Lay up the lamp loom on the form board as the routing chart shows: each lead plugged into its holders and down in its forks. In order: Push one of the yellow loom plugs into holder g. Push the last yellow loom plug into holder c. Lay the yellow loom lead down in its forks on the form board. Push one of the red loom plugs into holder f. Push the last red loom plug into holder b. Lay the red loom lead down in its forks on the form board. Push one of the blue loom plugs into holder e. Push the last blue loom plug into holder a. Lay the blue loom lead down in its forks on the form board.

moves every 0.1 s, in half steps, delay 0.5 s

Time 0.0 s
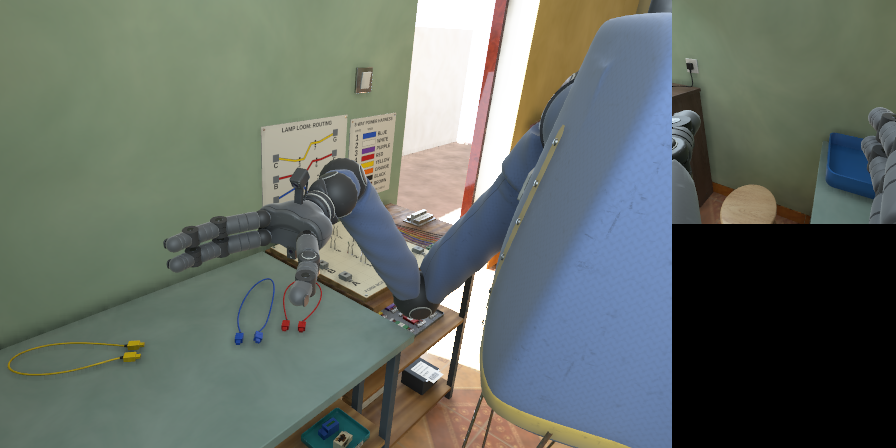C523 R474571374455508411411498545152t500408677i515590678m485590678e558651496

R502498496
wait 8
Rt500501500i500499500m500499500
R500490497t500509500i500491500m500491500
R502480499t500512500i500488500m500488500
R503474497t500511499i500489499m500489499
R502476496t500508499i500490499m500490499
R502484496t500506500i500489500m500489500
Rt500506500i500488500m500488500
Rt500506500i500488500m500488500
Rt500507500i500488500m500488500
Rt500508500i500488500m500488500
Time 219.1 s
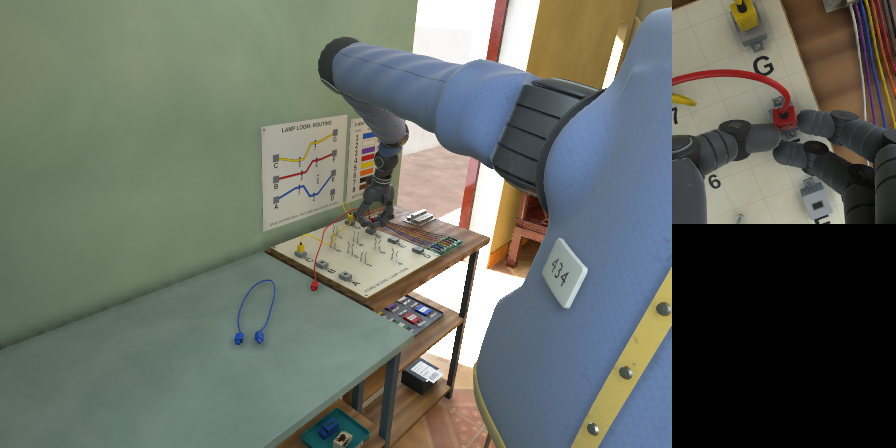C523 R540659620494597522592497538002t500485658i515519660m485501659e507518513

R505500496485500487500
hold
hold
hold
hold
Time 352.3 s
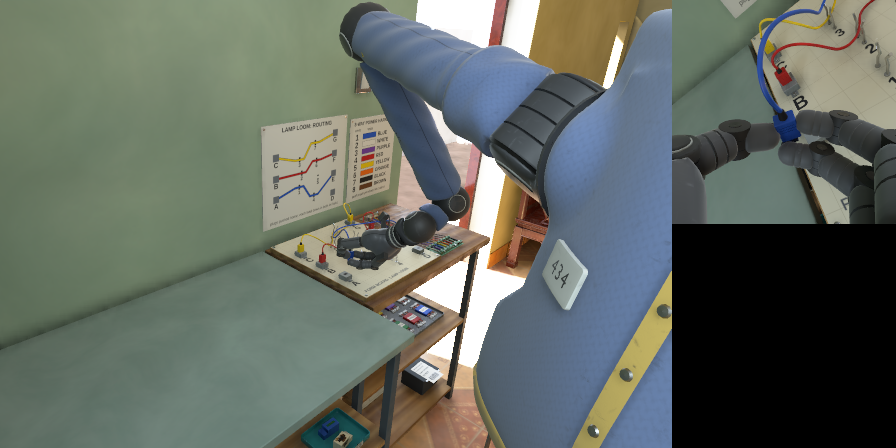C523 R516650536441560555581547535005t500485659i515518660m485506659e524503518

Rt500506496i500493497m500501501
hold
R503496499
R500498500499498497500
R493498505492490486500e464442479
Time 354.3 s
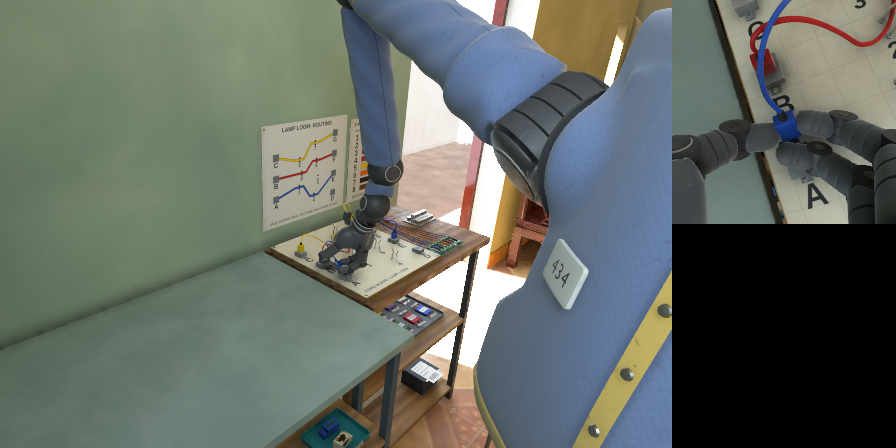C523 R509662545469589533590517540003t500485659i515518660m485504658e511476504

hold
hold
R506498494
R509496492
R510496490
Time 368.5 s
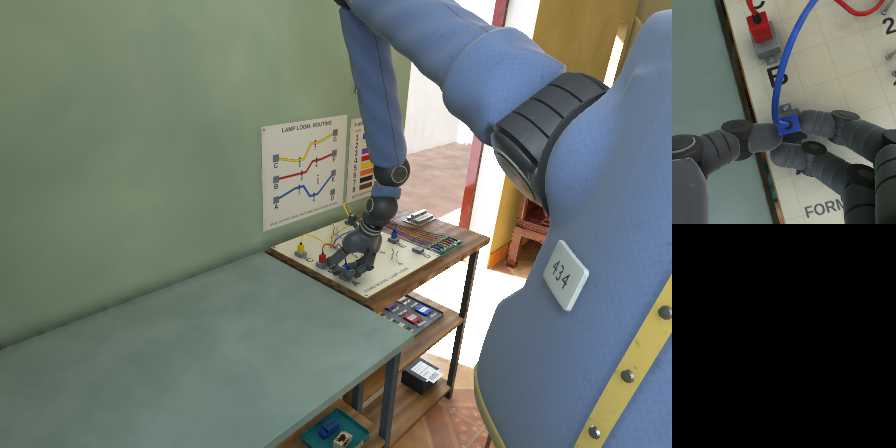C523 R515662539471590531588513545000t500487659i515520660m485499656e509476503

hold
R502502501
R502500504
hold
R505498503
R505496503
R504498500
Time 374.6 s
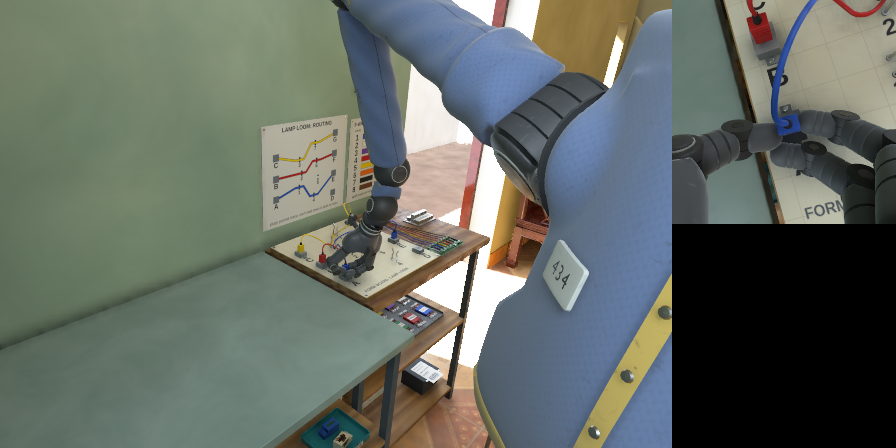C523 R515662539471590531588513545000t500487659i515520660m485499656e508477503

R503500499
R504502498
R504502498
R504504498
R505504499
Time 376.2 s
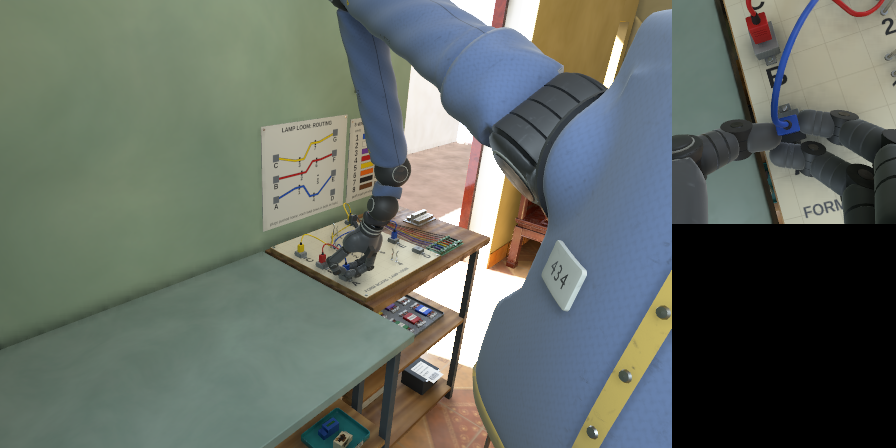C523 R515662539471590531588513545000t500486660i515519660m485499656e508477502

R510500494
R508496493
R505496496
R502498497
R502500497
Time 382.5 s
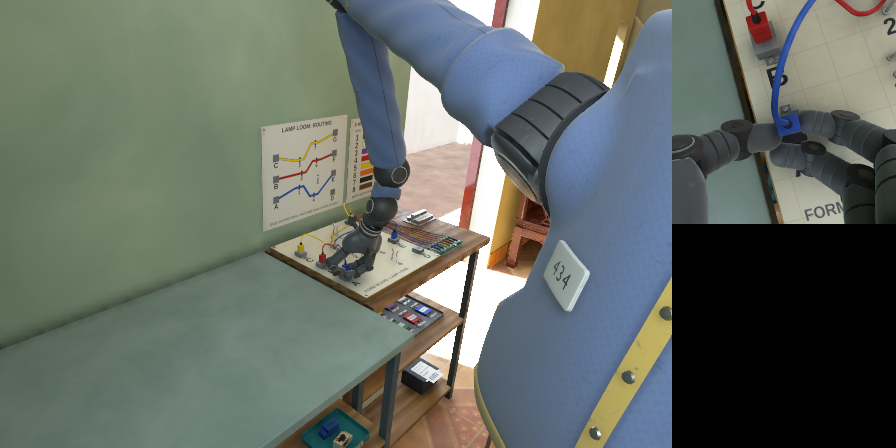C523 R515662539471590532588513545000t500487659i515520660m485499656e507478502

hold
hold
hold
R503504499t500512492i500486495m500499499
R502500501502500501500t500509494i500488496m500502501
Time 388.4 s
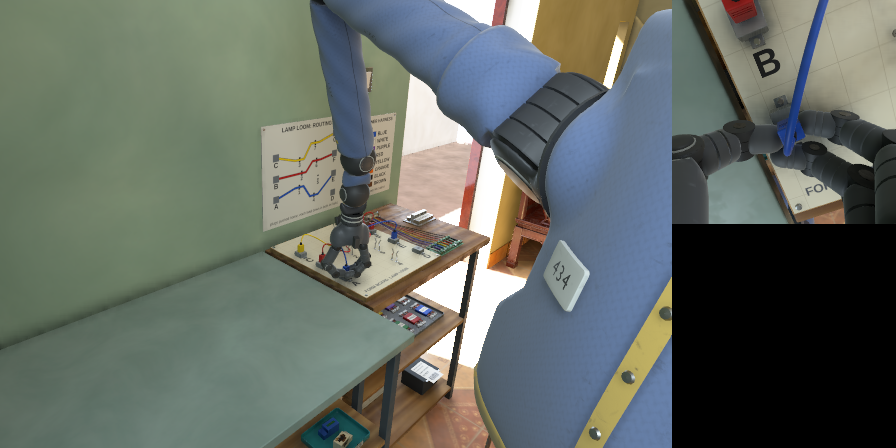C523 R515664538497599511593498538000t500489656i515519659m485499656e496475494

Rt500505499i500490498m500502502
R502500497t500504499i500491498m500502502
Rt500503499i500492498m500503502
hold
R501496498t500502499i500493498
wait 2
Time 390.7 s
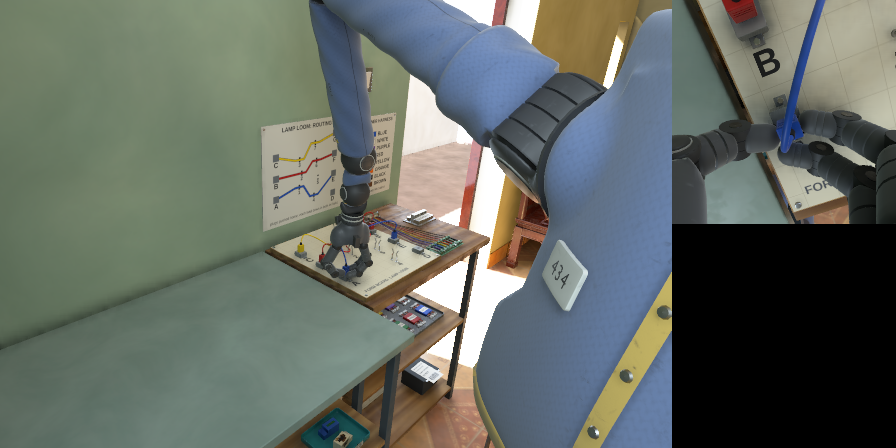C523 R515664538497599511592499538007t500485658i515522660m485507658e495475493

Ri500492500
R503496499i500493500
R504494500
R503490502500504500500
R503488499
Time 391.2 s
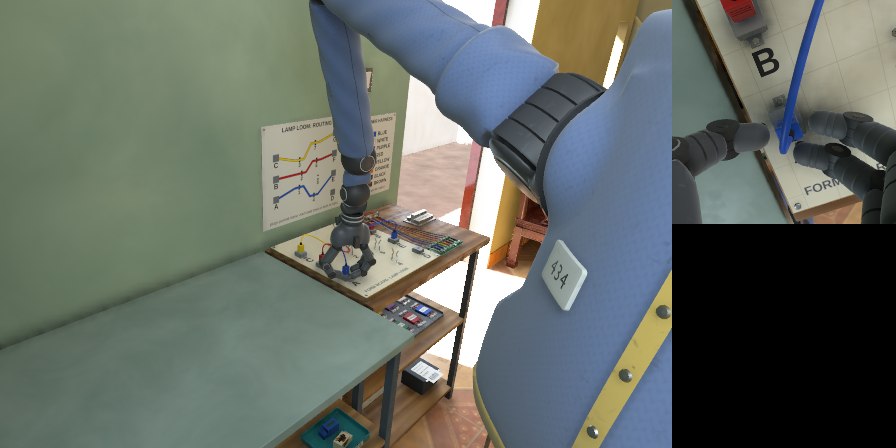C523 R515664538497599511593499538025t500477658i515529660m485520659e496475493

R501490498
R501492498
hold
hold
hold
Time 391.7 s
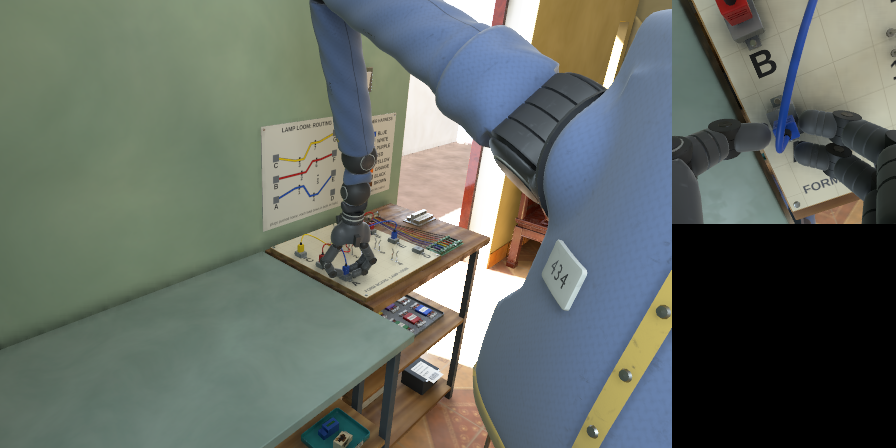C523 R516663539497599511593499536021t500477659i515521660m485520660e496474493

R505496499
R506494497
hold
R504496498
hold
hold
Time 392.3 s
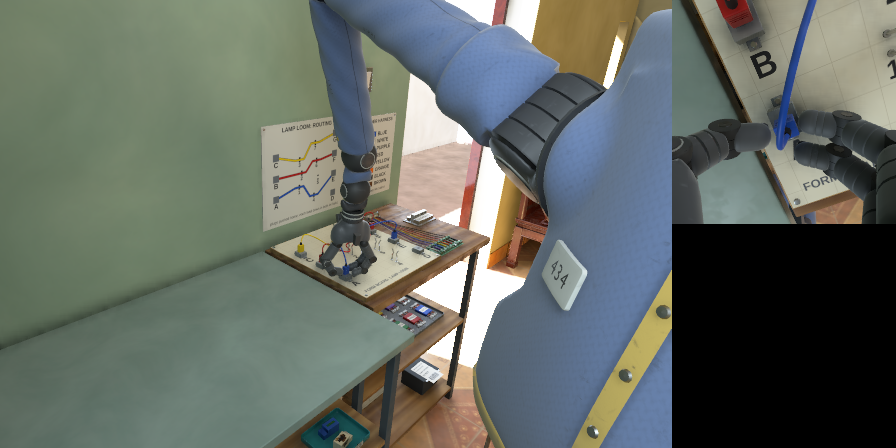C523 R516662539497599511593499536021t500477659i515521660m485520660e496473493

Rt500503500i500495500m500496501
Rt500504500
Rt500504500i500495500m500495500
Rt500504500i500495500m500495500
Rt500499500i500499500m500495500
Rm500495500
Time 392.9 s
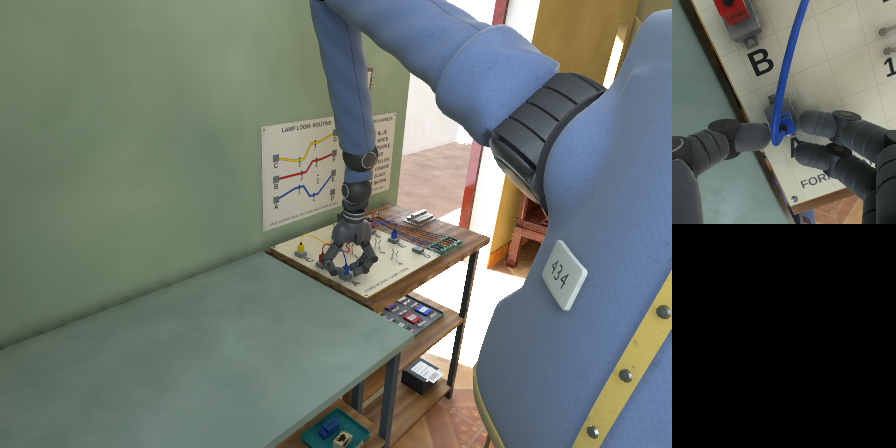C523 R516662539497599511593499536019t500478659i515520660m485520660e496473493

Rm500495500
Rm500495499
Rt500506497i500495497m500497497
Rt500510495i500492496m500496496
Rt500508497i500493497m500498498
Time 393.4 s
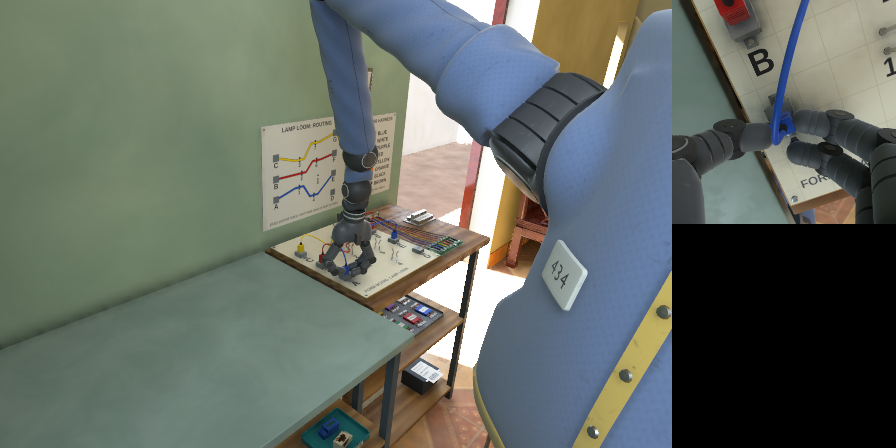C523 R517662539497599511593499536011t500480659i515516661m485512660e496473493

Ri500492497m500498500
hold
Rt500508496i500491496m500498500
Rt500510495i500490495m500498499
Rt500511493i500489494m500497498
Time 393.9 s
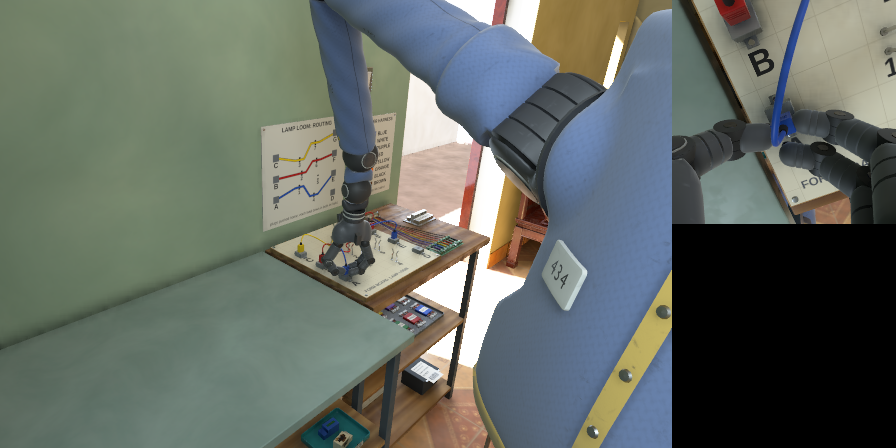C523 R516662538497599511593499536007t500482659i515516660m485506657e496473493

Rt500512493i500487494m500496498
Rt500514492i500486493m500496498
Rt500515491i500485492m500497498
Rt500517490i500483491m500496498
Ri500482491
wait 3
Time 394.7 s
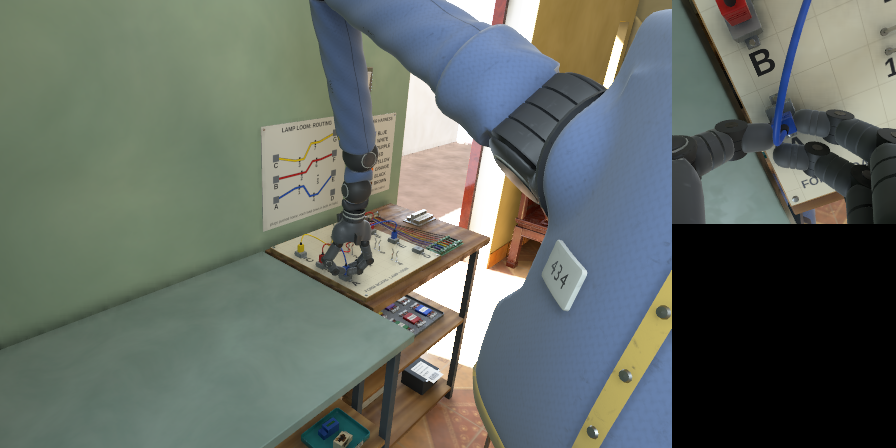C523 R516662538497599510593499536003t500483659i515516661m485501655e496473493

R504502500
R504506500
R505508499
R505508499
R505510499
R504510500
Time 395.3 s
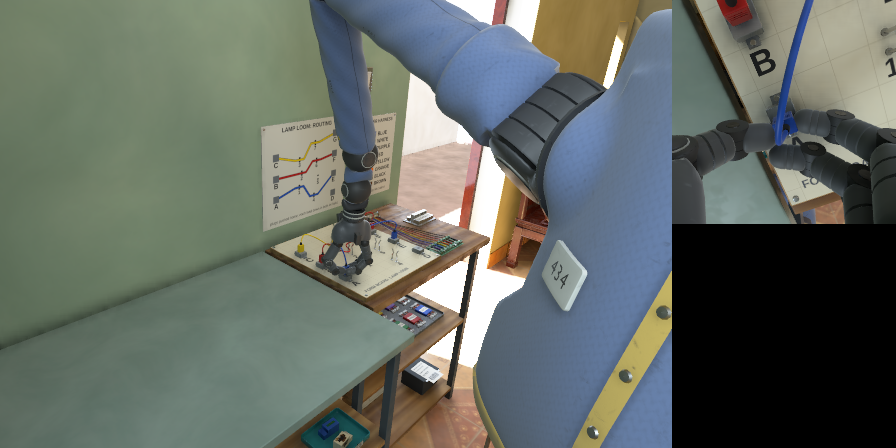C523 R516662538497599510593499536002t500483659i515517661m485498654e496473493

R504510500
hold
hold
R505502499498502499500t500508496i500490496
R505494499t500500501i500499500m500499500
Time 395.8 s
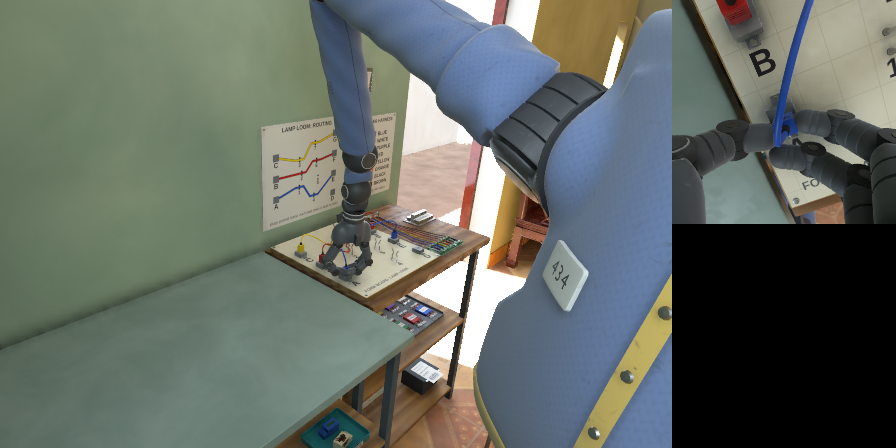C523 R516662538497599511593499537001t500484659i515517661m485498654e495474493

R505494499t500498500i500501500m500502500
R505494499t500497499i500503500m500503500
R512492491504500505500t500497499i500505500m500505500
R518486480508500509500t500493500i500508499m500514502e517496510
R528476468514500515500t500491500i500506499m500518504e525484509
R534464457518500517500t500495500i500502499m500517504e527480509
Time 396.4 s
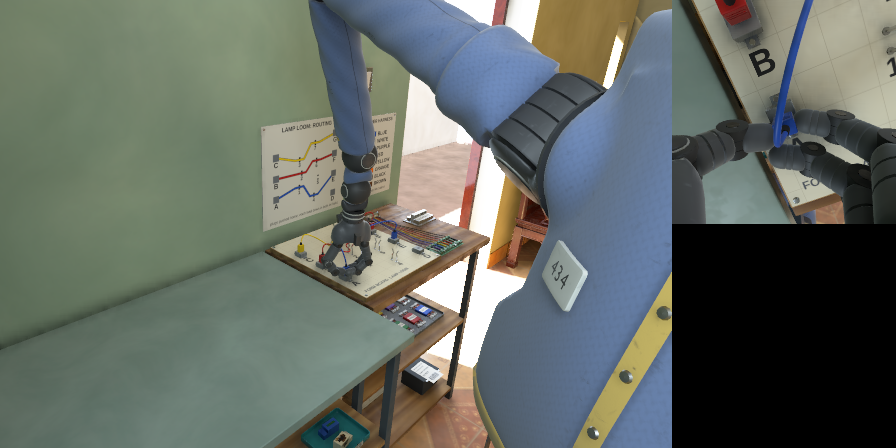C523 R516662539498599510593499536003t500482659i515517662m485498654e495474493

R534452453520500518500t500500499m500512503
R531444453522500517500t500502500m500507502
R533444463530502517500
R537444475537502516500
R545448486544502516500m500501501e552514541
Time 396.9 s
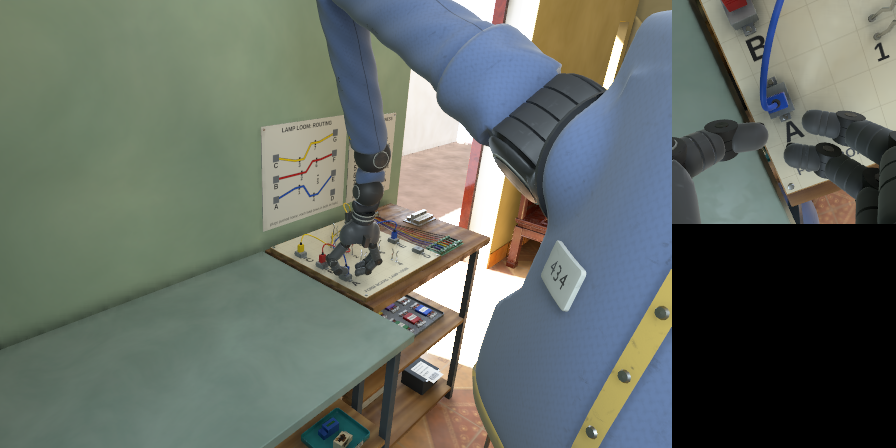C523 R521657533489597519593504536025t500473658i515525661m485516657e499469493

R549452496549504514500e578536565
R540466502540504511500e580546566
R527478501526502508500e566544554
R516486500519500506500e556542548
R512486500518500505500
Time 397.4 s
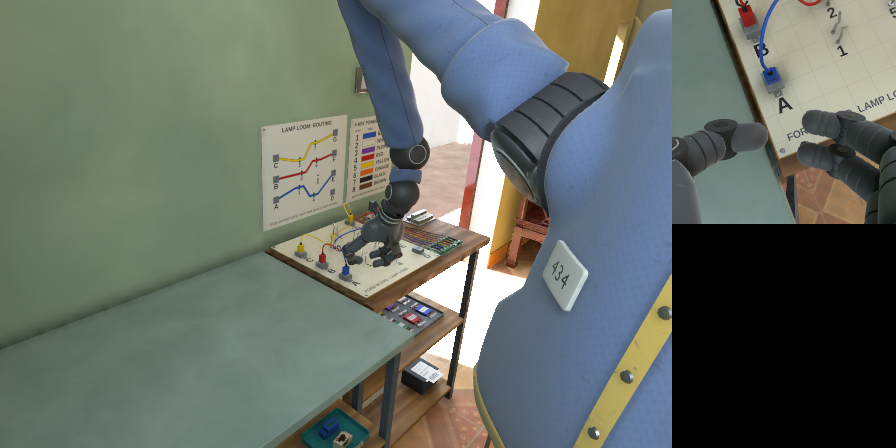C523 R530642525476585547593506537026t500475658i515524660m485523660e507465495

R513486501518500505500
R516486500518500505500
R515486502517500507500
R516486504515500506500e595584555
R510490506513500505500e590560544
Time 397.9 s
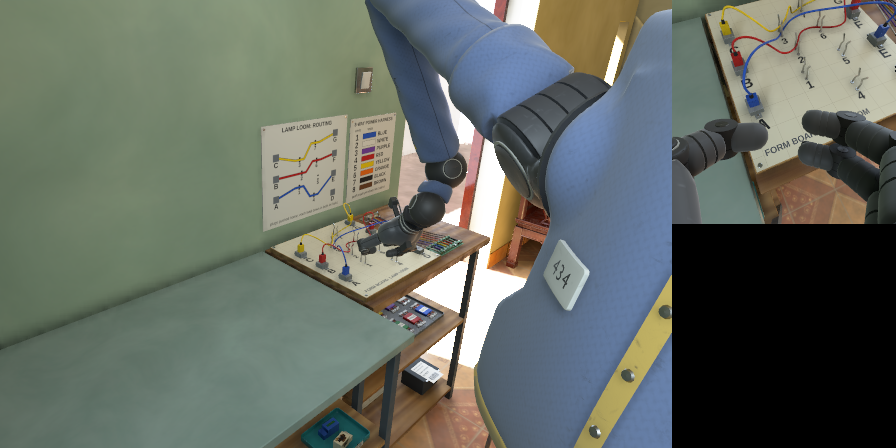C523 R536636526472571565593503537026t500475658i515524660m485524660e520471506

R505494503510500503500e580540530
Re570530522
R502498497505500503500e553524516
hold
hold
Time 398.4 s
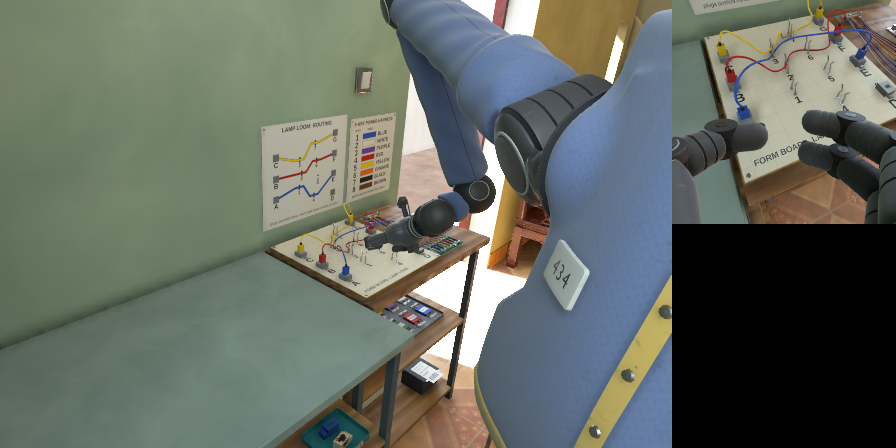C523 R540632527471561574593501536026t500475658i515524660m485524660e543487519

hold
hold
hold
hold
R495496504497502501500e468454479
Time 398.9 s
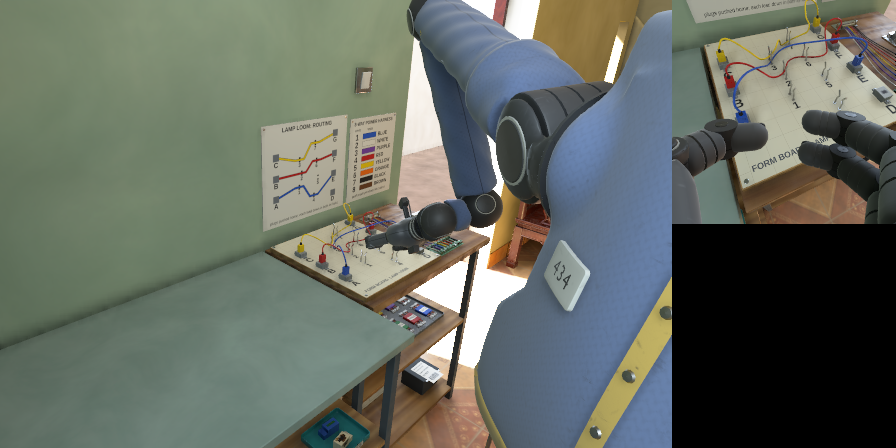C523 R540632527471559575593501536026t500475658i515524660m485524660e553491522

R490496513495504501500e432414461
R491496516494506499500e411400447
R492496514492506498500e397410439
R492496514492506498500e384418433
R492496518491506495500e388428429
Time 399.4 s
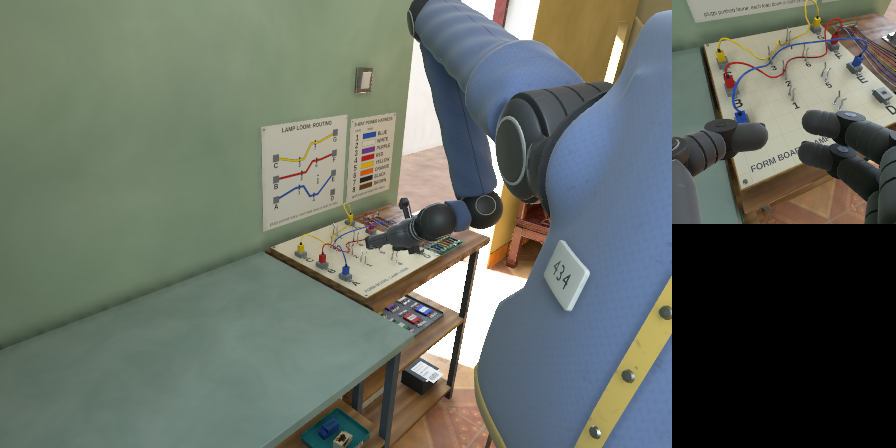C523 R539632528470559575593501536026t500475658i515524660m485524660e552489522

R491494525491506495500e407436433
R492492526490508497500e429446443
R491492527490508497500e446456453
R490492529491508495500e460464461
R489492528490508497500
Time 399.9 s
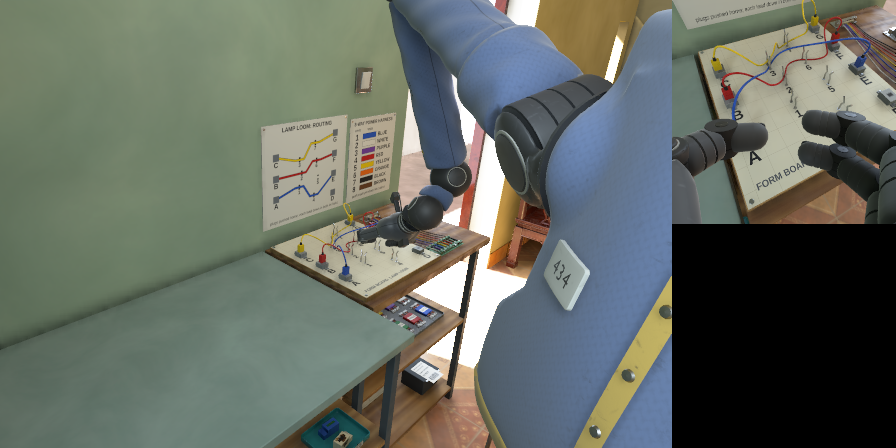C523 R535632535474562574595503531026t500475658i515524660m485524660e529470508

R475490548486514497500
R456486581482520495500e457462450
R442482601479526493500e464466454
R439480606479528493500e474478469
R447482592482526495500e481494485
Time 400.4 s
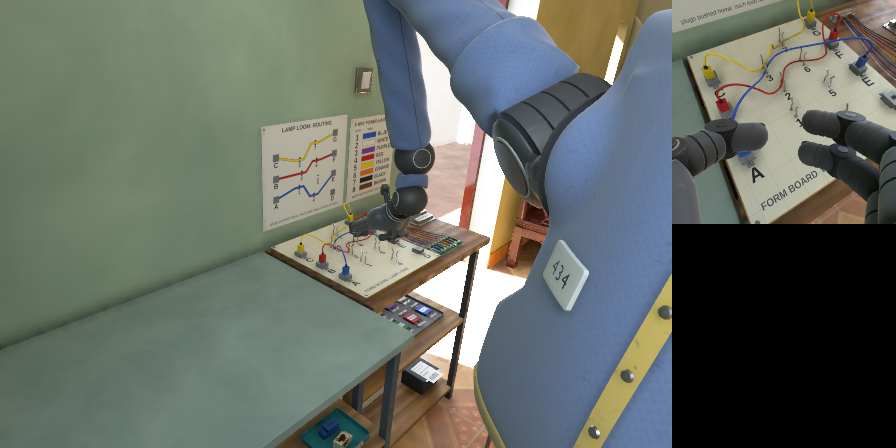C523 R531631543479567571597504525026t500475658i515524660m485524660e517459497

R460486569487520495500e489504496
R477488540491512495500e494510503
R492492514497504498500e497508505
hold
hold
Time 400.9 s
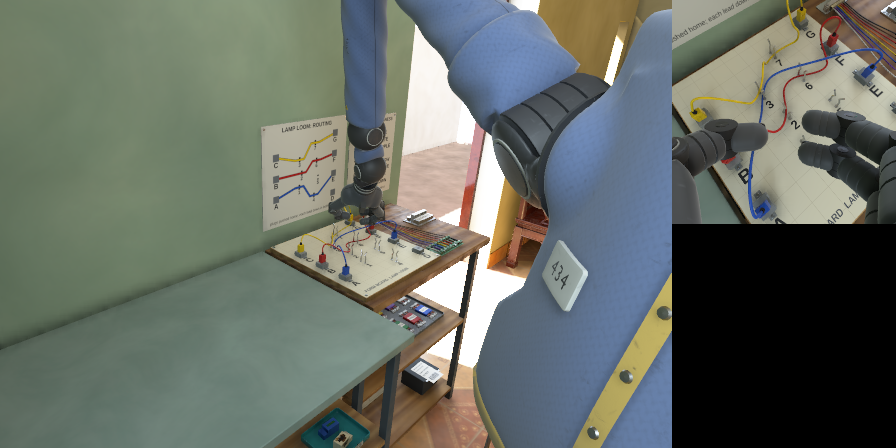C523 R517628567496579562600502503026t500475658i515524660m485524660e510451487

R502498501500502500500t500501500i500499500m500499500
R499506511495510504500
R496516523490522510500t500503499i500497499m500497499
R493526540482538515500t500501500i500499500m500499500e536532546
R490536554477550517500t500503499i500497499m500497499e546548561
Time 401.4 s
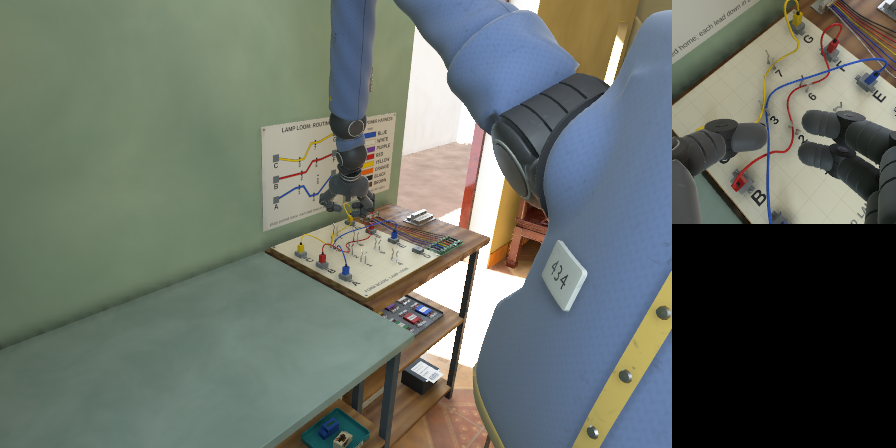C523 R514627573501581559600501498026t500475658i515524660m485524660e509451487

R490542559473558515500t500499500i500499500m500499500e539564564
R488542558474560513500t500502499i500497499m500497499e511576553
R490540554478558510500t500500501i500499500m500499500e506584550
R493542549482556508500t500503499i500498499m500498499e522592559
R502546540484554504500t500500501i500500501m500501501e532596560
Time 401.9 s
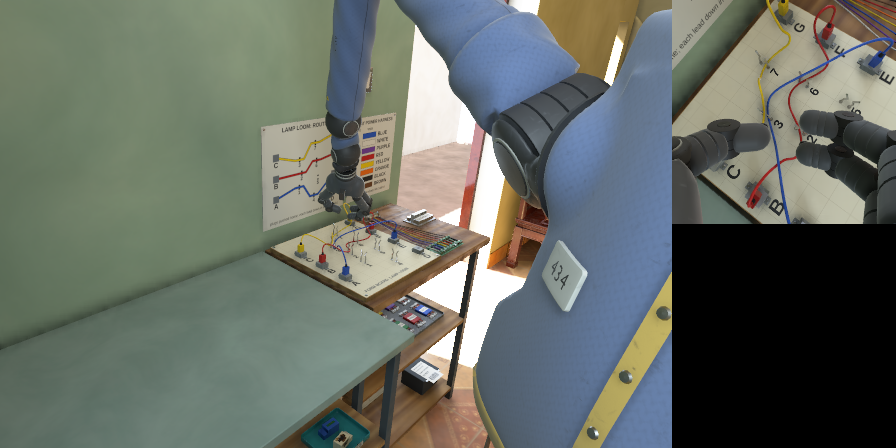C523 R513634581507588547595508471022t500477658i515522660m485521660e515456495

R506546533485548503500i500501501e531596555
R507538520490534501500e520582541
R506526510496522500500
R504510500498510499500
hold
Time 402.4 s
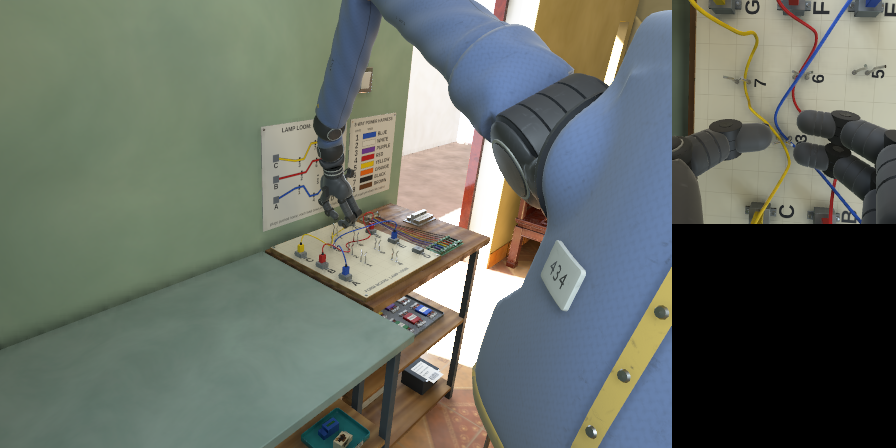C523 R510646594517596524568506427018t500479658i515520659m485519659e519471505

hold
hold
R504502500
R504508500501502498500
R504516500502502497500
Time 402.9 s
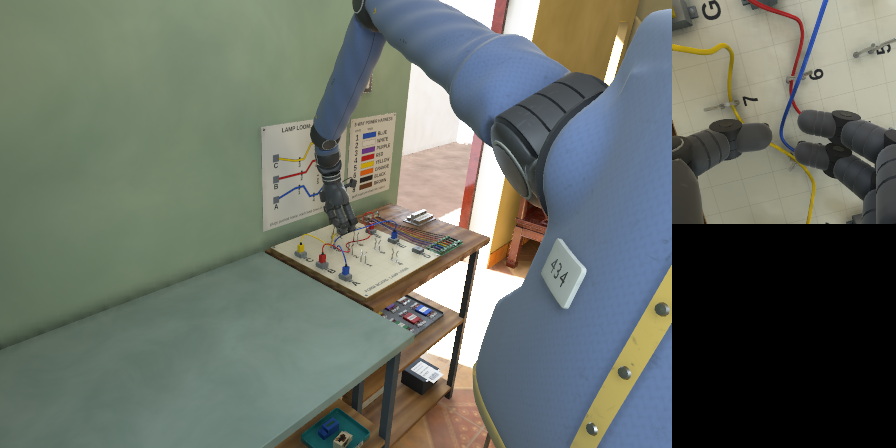C523 R512654598521597512549500413019t500478659i515520660m485520660e524486513

R505522499503502495500
R505524499505502496500
R505522499505502496500
R505516499
R504510498502500497500
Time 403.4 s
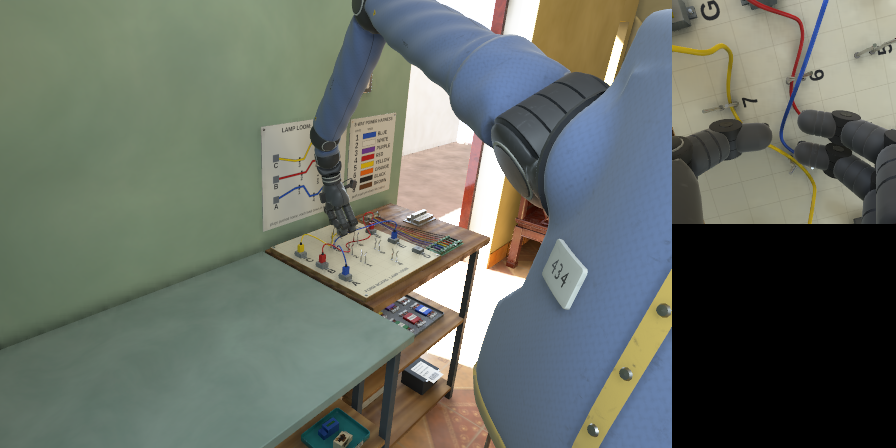C523 R512656598522597512548500413019t500478659i515520660m485520660e524487514

hold
hold
hold
hold
hold
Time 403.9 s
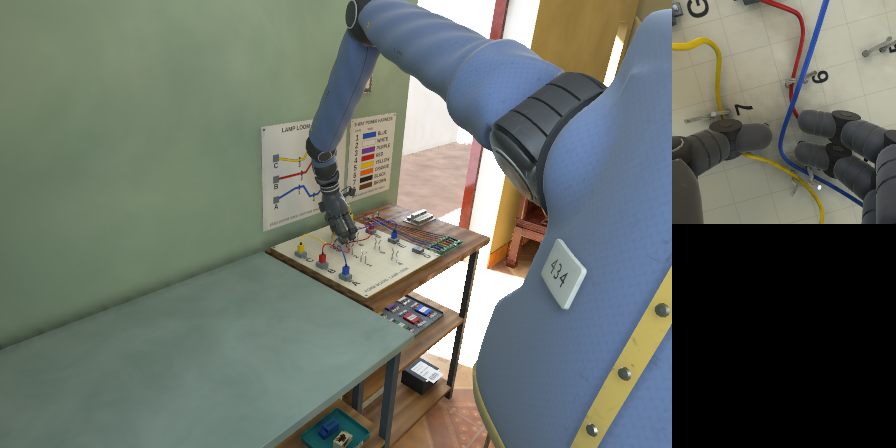C523 R513662598526595514547500412020t500478659i515520660m485520660e521493514

Rt500505500i500495500m500495500
hold
Rt500505500i500495500m500495500
Rt500503500i500495500m500495500
Rt500503500i500495500m500495500
Rt500503500i500495500m500495500
Rt500504500i500495500m500495500
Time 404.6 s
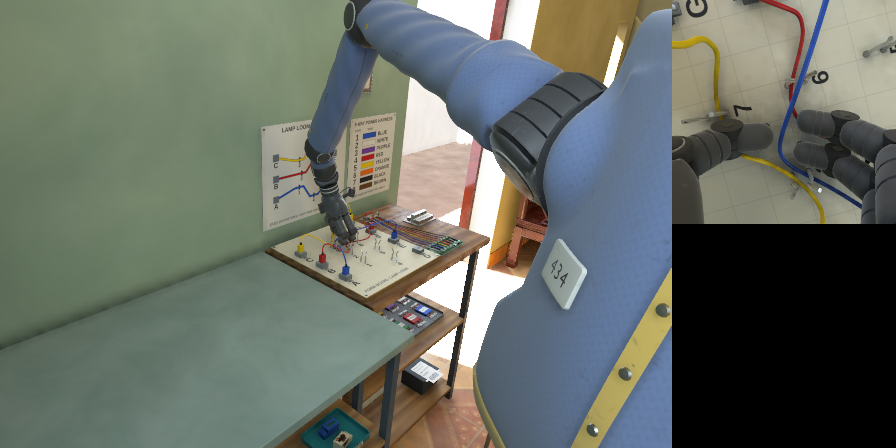C523 R513663598527595515547500412015t500481659i515518660m485518660e520494514

Rt500504500i500495500m500495500
Rt500504500i500494500m500495500
Rt500505499i500494499m500494499
Rt500501499i500498499m500498499
Rt500504497i500496497m500497498
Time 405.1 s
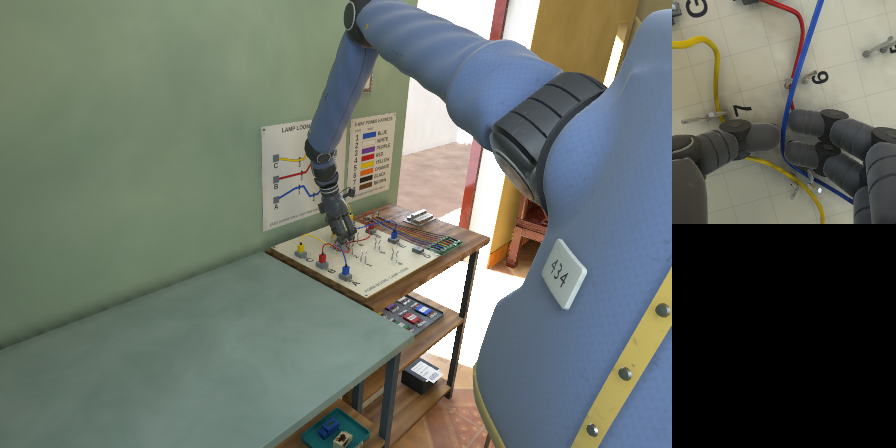C523 R513663598527595515547500412003t500486659i515511660m485511660e520494514

Rt500506496i500495496m500496497
hold
Rm500496498
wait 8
R503496499
hold
hold
hold
hold
hold
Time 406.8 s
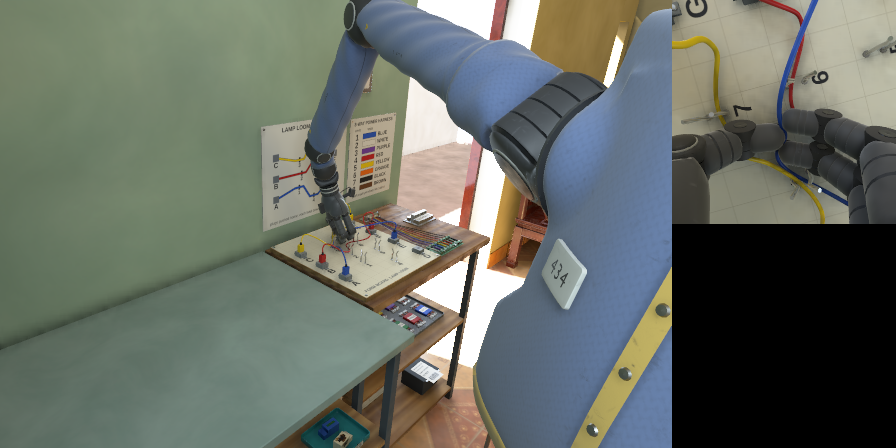C523 R513663598527595515547500412000t500489659i515507660m485506660e520494514

hold
R505494496499496502500
R507492495499490502500
R510486494499482502500e507502504
R512482495499474502500
R513480494498472503500
R513478494498474503500
R513478494499474502500
R510478494499476502500
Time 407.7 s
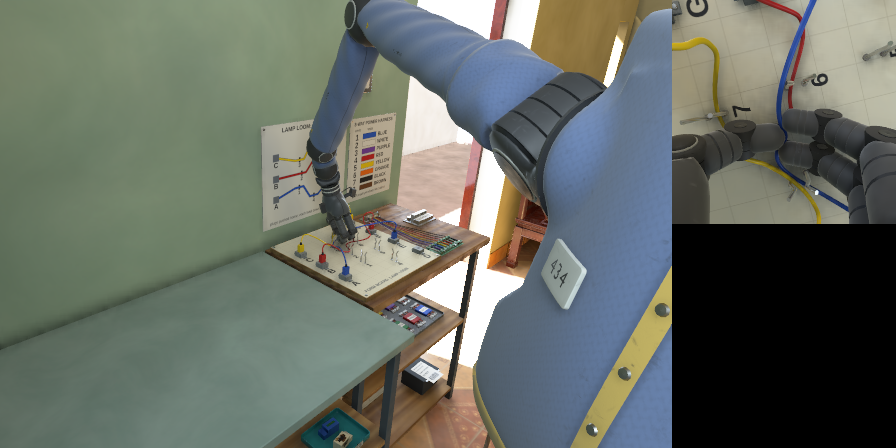C523 R514662598526595515550500414000t500489659i515507660m485506660e520493514

R510480494499482502500
R509484496499488502500
hold
R503494499500498500500
hold
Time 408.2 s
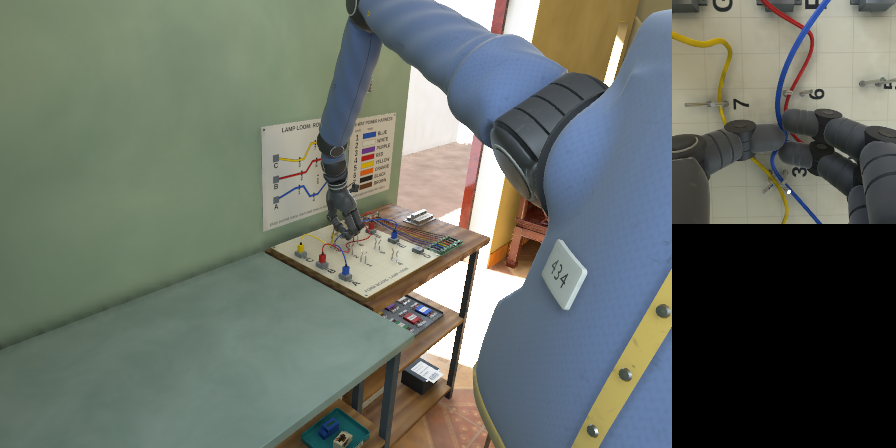C523 R517657597520596520571500430000t500489659i515507660m485506660e520484511

hold
R501494498498504503500
R500490500497508505500
R498484503495514509500
R497480505492520509500
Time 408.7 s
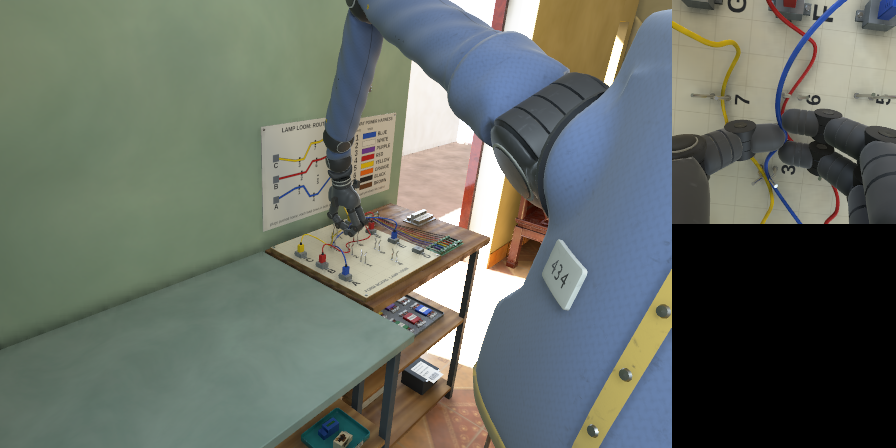C523 R518655597517596521577500436000t500489659i515507660m485506660e520482510

R499480506490522510500
R497480505490522510500
R497480505490522510500
R497480505490520510500e520520514
R498482503492516509500e506520510
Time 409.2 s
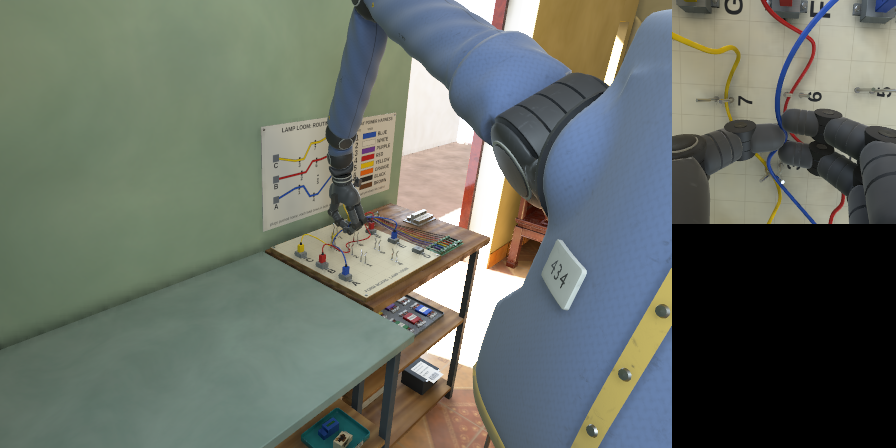C523 R517653598514598516569501428000t500489659i515507660m485506660e524481512

R499486502494512506500e502520508
hold
hold
hold
hold
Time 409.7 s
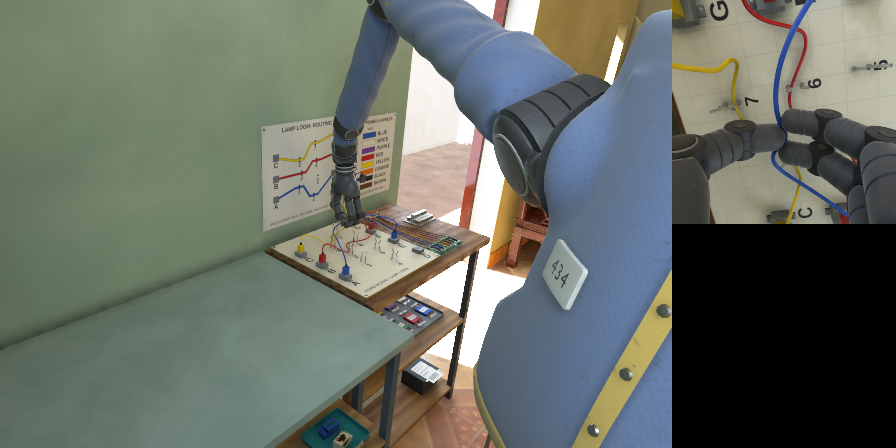C523 R515649599507600505554500416000t500489659i515507660m485506660e530481514

R509490489500502500500
R518484480500504500500e490500497
R528476468503506499500e479486488
R537472459501508498500e486478485
R539472456501508498500e479478484
